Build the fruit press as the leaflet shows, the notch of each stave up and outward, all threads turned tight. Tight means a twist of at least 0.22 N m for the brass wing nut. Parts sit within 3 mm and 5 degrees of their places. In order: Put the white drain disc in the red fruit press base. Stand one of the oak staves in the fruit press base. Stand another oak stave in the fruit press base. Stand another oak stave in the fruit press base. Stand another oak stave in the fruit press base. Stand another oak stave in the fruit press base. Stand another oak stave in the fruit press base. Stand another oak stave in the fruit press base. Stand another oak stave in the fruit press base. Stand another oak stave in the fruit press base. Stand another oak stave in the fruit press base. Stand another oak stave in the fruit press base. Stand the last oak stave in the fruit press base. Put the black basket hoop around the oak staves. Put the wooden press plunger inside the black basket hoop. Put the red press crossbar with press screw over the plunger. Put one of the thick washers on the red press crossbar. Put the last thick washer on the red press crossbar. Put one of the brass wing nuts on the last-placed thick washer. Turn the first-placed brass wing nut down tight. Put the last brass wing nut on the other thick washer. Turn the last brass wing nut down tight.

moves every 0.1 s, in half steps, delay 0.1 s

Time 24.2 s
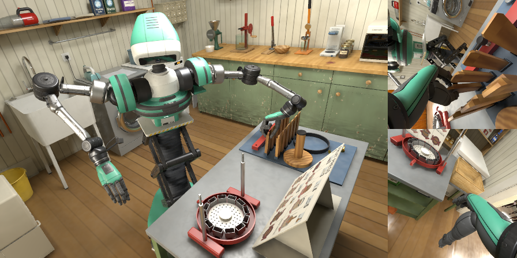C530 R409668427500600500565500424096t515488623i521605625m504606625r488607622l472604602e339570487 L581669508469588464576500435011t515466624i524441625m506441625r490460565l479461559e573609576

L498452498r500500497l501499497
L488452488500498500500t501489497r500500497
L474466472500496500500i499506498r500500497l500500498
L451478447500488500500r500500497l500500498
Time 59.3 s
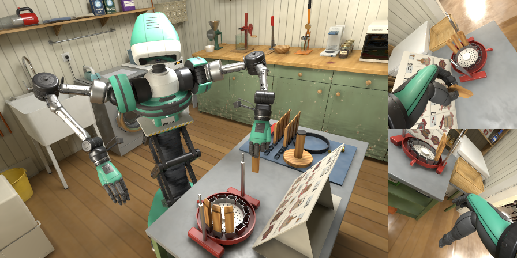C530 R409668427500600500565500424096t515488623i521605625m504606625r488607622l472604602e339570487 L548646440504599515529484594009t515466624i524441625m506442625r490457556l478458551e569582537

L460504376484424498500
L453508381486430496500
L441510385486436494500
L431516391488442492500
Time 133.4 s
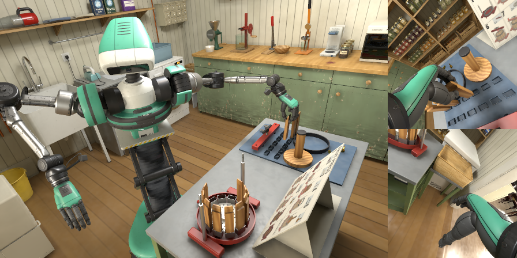C530 R379668401500600500563500422096t515488623i521605625m504606625r488607622l472604602e311570464 L609655521500600501425499566009t515465625i524441625m507441626r491460560l479461554e524615585

L403452417504508506500e502488502
L403456413506508508500e514482494
L403460411506508508500r500499499l500499498e524482484
L405462409506508508500e532482476
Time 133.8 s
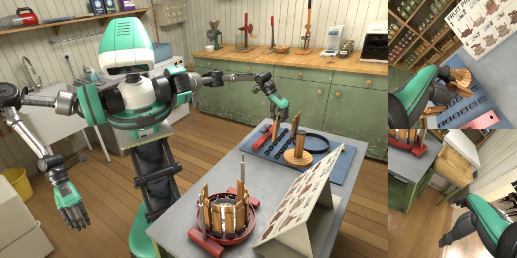C530 R379668401500600500563500422096t515488623i521605625m504606625r488607622l472604602e311570464 L588646503496600505428494569009t515465625i524441625m507441626r490460558l478460552e524613586

L405464407504508508500e540480466
L405468405504508506500r500498499e545478455
L405470405504510504500
L405474405502510502500
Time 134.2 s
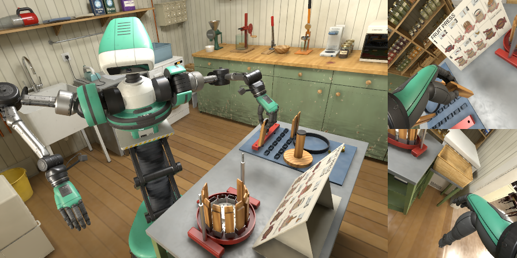C530 R379668401500600500563500422096t515488623i521605625m504606625r488607622l472604602e311570464 L567639484493599509433489573009t515465625i524441625m507441626r490458556l478459551e531609579

L403478407498508500500
L401488407496508498500
L401496407496508498500
L401506409494508498500
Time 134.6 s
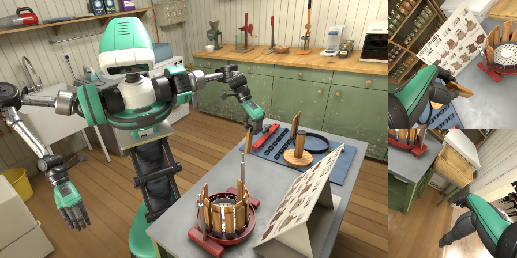C530 R379668401500600500563500422096t515488623i521605625m504606625r488607622l472604602e311570464 L546635464494600508438490577009t515465625i524441625m507441626r490457556l478459551e541601565

L401514409494508496500
L401524411492508494500e527464392
L401532413492506494500e517464384
L403540415492506496500e504468376
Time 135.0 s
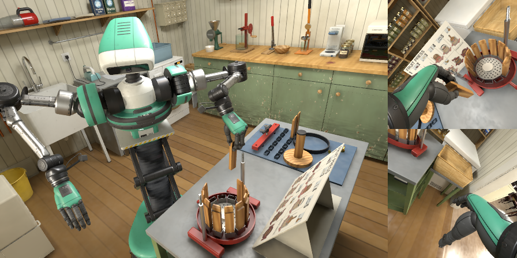C530 R380668401500600500563500422096t515488623i521605625m504606625r488607622l472604602e311570464 L524639445498600504442496581009t515465625i524441625m507441626r490457556l478459551e548593544

L405544417494506496500e490474370
L413544423
L425540435496502498500
L456538463
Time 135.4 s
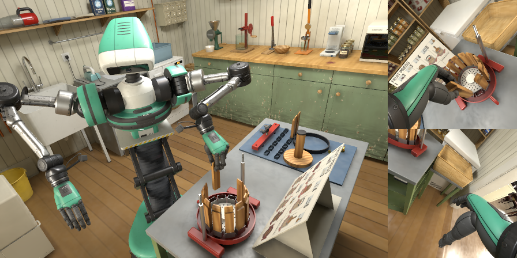C530 R379668401500600500563500422096t515488623i521605625m504606625r488607622l472604602e311570464 L503650426500600501445499584009t515465625i524441625m507441626r490457556l478459551e546587511

L486532486
L502522500
L506512502
hold
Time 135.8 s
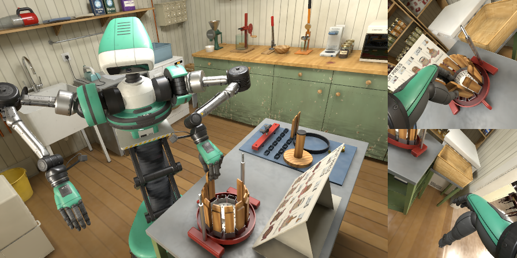C530 R380668401500600500563500422096t515488623i521605625m504606625r488607622l472604602e311570464 L501655425500600500445500584009t515465625i524441625m507441626r490457556l478459551e545589507

L500500500
hold
hold
hold
L502506504500502500500
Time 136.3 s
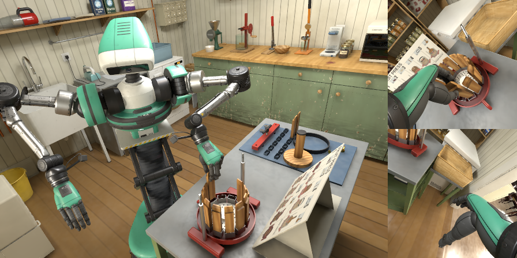C530 R379668401500600500563500422096t515488623i521605625m504606625r488607622l472604602e311570464 L501655424500600500445500584009t515465625i524441625m507441626r490457556l478459551e545590508

L500514506500504500500
L500514506500504500500
L500510502
L502510500
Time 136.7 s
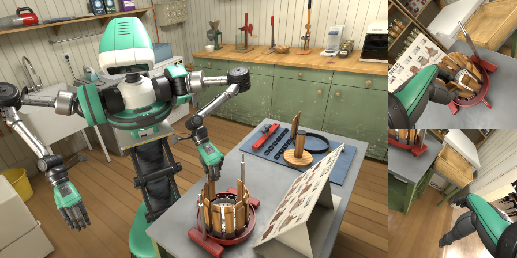C530 R379668401500600500563500422096t515488623i521605625m504606625r488607622l472604602e311570464 L501658425500600500447500585009t515465625i524441625m507441626r490457556l478459551e545591509

L502512500
L500512500
L500512500
hold
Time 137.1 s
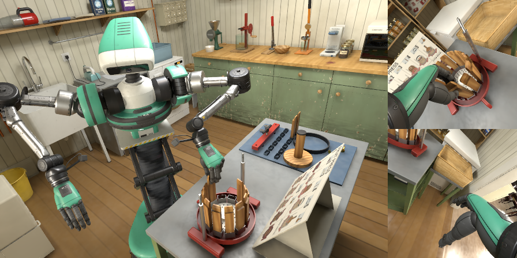C530 R379668401500600500563500422096t515488623i521605625m504606625r488607622l472604602e311570464 L501660425500600500447500585009t515465625i524441625m507441626r490457556l478459551e545592508

hold
hold
hold
L500512500e500498498
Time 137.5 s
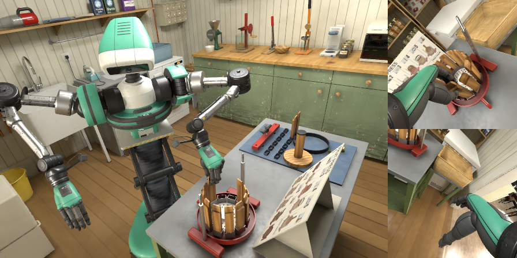C530 R379668401500600500563500422096t515488623i521605625m504606625r488607622l472604602e311570464 L501661425500600500447500585009t515465625i524441625m507441626r490457556l478459551e545592508

L500524500e500502496
L500524500
L500518500t501489497i499505499m499506497
Lt500496499i500502499m500502499
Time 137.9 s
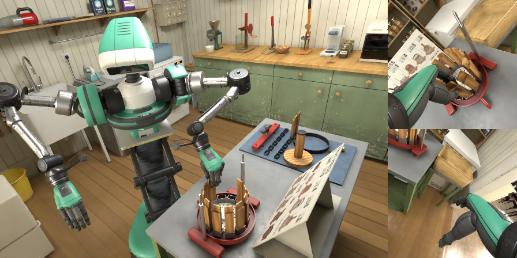C530 R379668401500600500563500422096t515488623i521605625m504606625r488607622l472604602e311570464 L501665425500600500447500585009t515465625i524441625m507441626r490457556l478459551e545593507

Lt500501500i500499500m500499500
Lt500501500m500499500
Lt500502500i500498500m500498500
Lt500502500i500497500m500498500
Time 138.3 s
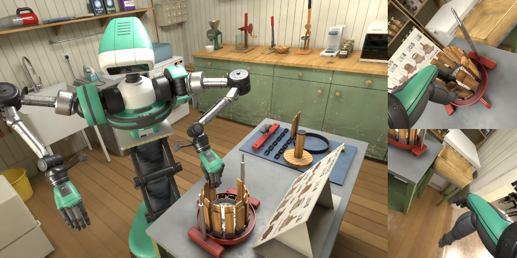C530 R379668401500600500563500422096t515488623i521605625m504606625r488607622l472604602e311570464 L501666425500600500447500585013t515467625i524439625m507440626r490457556l478459551e545593507

Lt500505500i500494500m500494500r500501501l500501501
Lm500494499r500503503l501502503
Li500497500r500502506l500501505
Lm500499499l500501504
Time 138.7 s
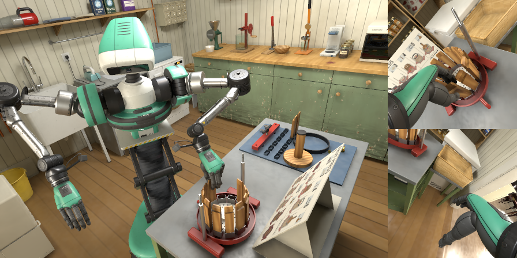C530 R379668401500600500563500422096t515488623i521605625m504606625r488607622l472604602e311570464 L501666425500600500447500585024t515472625i524434625m507433625r490460560l479461554e545593507

Lr500500503
Lr500500502l501500502
Lr500500502
Lr500500502l501500502
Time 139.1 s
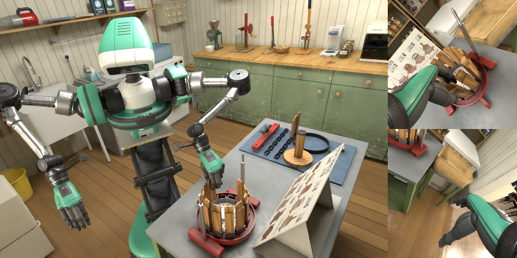C530 R379668401500600500563500422096t515488623i521605625m504606625r488607622l472604602e311570464 L501666425500600500447500585024t515472625i524433625m507433625r490460563l479461557e545593507

L500494502r500500502l500500502
L500470502r500500502
L502444502l500500501
L508442510
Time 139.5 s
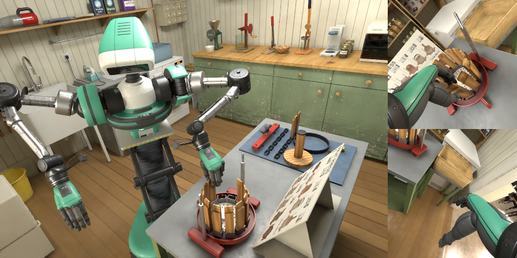C530 R379668401500600500563500422096t515488623i521605625m504606625r488607622l472604602e311570464 L501662425500600500447500585024t515473625i524433625m507433625r490460565l479461559e545593508

L520452522
L547460545502498502500e515490570
L569464569502496502500e519498608
L585466583502494502500e514510630
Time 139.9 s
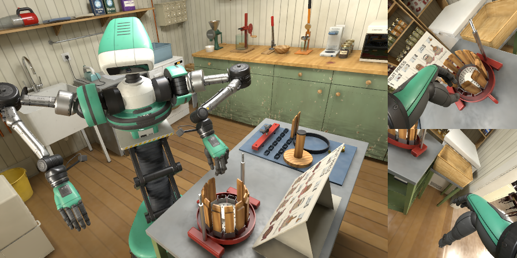C530 R379668401500600500563500422096t515488623i521605625m504606625r488607622l472604602e311570464 L508651432500600500446500584024t515473625i524433625m507433625r490460566l479461559e547589517

L593468589504494504500
L597472591506494504500
L601480589508494504500
L603488587508492506500
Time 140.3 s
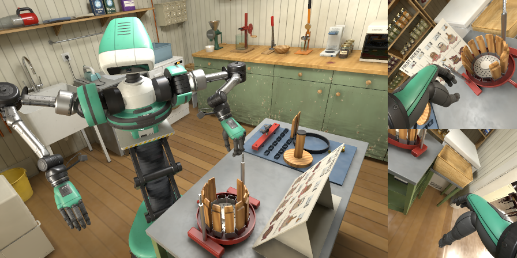C530 R379668401500600500563500422096t515488623i521605625m504606625r488607622l472604602e311570464 L531645453497600503442496581024t515473625i524433625m507433625r490460566l479461559e546597553

L605496585508492506500
L607502585506492504500
L607504583504492502500e457534571
L607506585504492500500e459536559
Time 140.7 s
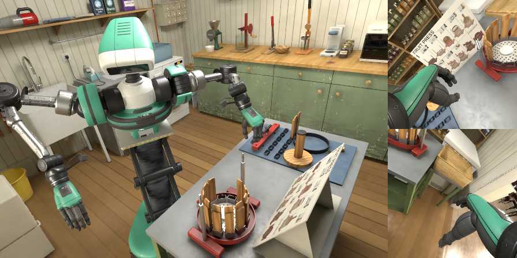C530 R379668401500600500563500422096t515488623i521605625m504606625r488607622l472604602e311570464 L554644471494600507437490577024t515473625i524433625m507433625r490460566l479461559e538604572

L605506585502492500500
L603508587500492500500
L601508589498492498500e466518534
L601508591498492496500e470518528
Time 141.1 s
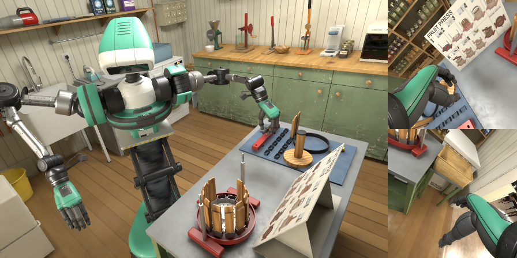C530 R379668401500600500563500422096t515488623i521605625m504606625r488607622l472604602e311570464 L577646490493600507433490573024t515473625i524433625m507433625r490460566l479461559e530609581

L599506593498492494500e474518522
L597506595496492494500e478514518
L595508595496492494500e484510512
L593510597496492494500e490510506
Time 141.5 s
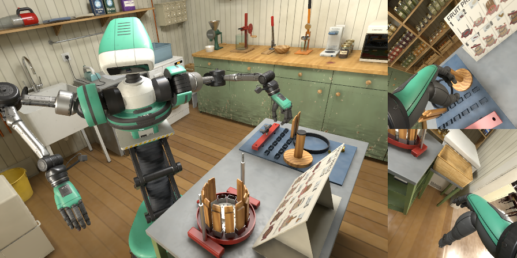C530 R379668401500600500563500422096t515488623i521605625m504606625r488607622l472604602e311570464 L598647510496600504428495569024t515473625i524433625m507433625r490460566l479461559e525612585

L593508597496492494500e500506498
L593510597496494494500e508502492
L591510591498494494500e518496484
L579516579e524494478
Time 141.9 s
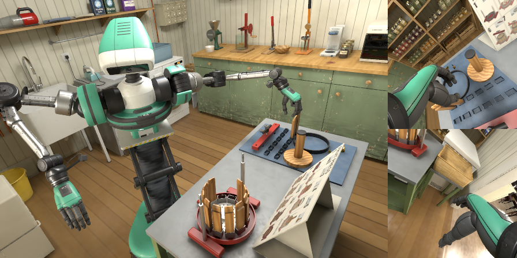C530 R379668401500600500563500422096t515488623i521605625m504606625r488607622l472604602e311570464 L618650530499600500425499566024t515473625i524433625m507433625r490460566l479461559e527613583

L563518561500496498500e522492478
L534522534e514496486
L512524510e504504494
L500514500
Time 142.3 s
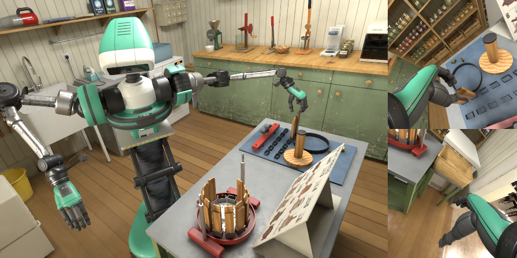C530 R380668401500600500563500422096t515488623i521605625m504606625r488607622l472604602e311570464 L627654539499600500424500565024t515473625i524433625m507433625r490460566l479461559e530612580

hold
hold
hold
hold
L502528498
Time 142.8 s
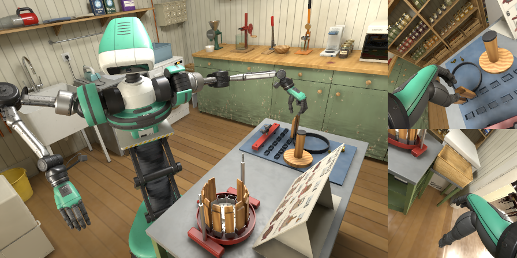C530 R379668401500600500563500422096t515488623i521605625m504606625r488607622l472604602e311570464 L627655539500600500424500565024t515473625i524433625m507433625r490460566l479461559e530612580

L502554498500502498500t500495499i500503500m499502500
L500562498t500493499i500505500m499504500
L500554500i500505500m500504500
L500532500t500496500i500505500m500504500
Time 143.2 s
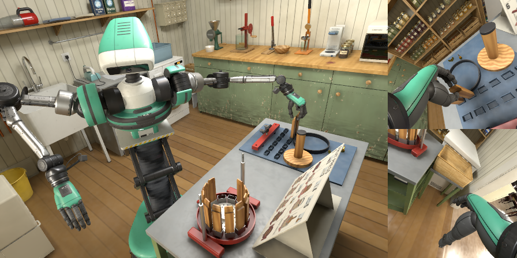C530 R379668401500600500563500422096t515488623i521605625m504606625r488607622l472604602e311570464 L627665538500600500424500565016t515468624i524437625m506436625r490460566l479461559e530614579

Lt500497500i500505500m500504500
Lt500502500i500501500m500504500
Lm500505500
Lt500496499i499503499m500500499
